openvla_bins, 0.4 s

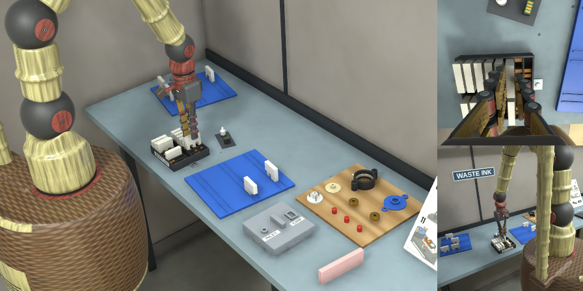R -79 -41 1991, 10 82 57, 57 42 -70, 11. Base. Camera 1171, -9 -82 -57

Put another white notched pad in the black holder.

128 136 133 128 128 128 14 128 128 128
